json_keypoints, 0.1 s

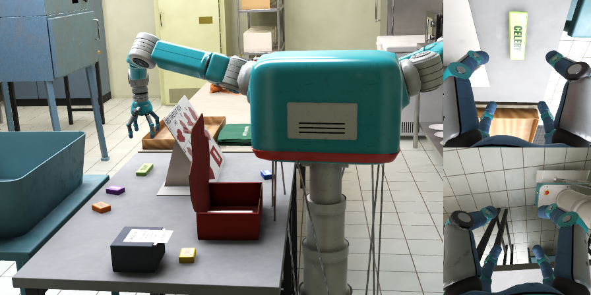R 434 -137 130, -1 0 -100, -71 70 1, 74, tips 0 -44 123, 44 0 123, 0 44 123, -44 0 123. L 316 715 152, 8 1 -100, -79 61 -6, 100, tips 0 57 123, 56 0 123, 0 -57 123, -56 0 123. Base. Camera -1742 -154 714, 93 25 -28, 25 -97 -4
{"right": {"points": [434.7, -137.5, 250.2, 467.6, -170.4, 130.0, 400.6, -104.0, 130.5], "thumb": [0.0, -44.0, 122.7], "index": [44.1, 0.0, 123.4], "middle": [0.0, 43.8, 122.7], "ring": [-43.9, 0.0, 123.0]}, "left": {"points": [306.6, 713.5, 271.2, 268.7, 751.4, 148.2, 363.7, 677.8, 155.1], "thumb": [0.0, 57.1, 123.2], "index": [56.4, 0.0, 123.0], "middle": [0.0, -56.6, 123.1], "ring": [-56.1, 0.0, 123.2]}, "base": [0.0, 0.0, 0.000]}

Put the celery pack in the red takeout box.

{"right": {"points": [434.4, -137.5, 250.4, 467.6, -170.7, 130.2, 400.1, -103.7, 130.6], "thumb": [0.0, -44.0, 122.4], "index": [44.7, 0.0, 123.3], "middle": [0.0, 44.1, 122.8], "ring": [-44.1, 0.0, 122.8]}, "left": {"points": [275.4, 713.9, 235.9, 238.5, 752.2, 112.6, 333.6, 678.4, 120.2], "thumb": [0.0, 57.3, 122.9], "index": [56.9, 0.0, 123.2], "middle": [0.0, -56.2, 123.3], "ring": [-56.4, 0.0, 123.1]}, "base": [0.1, 0.0, -0.001]}
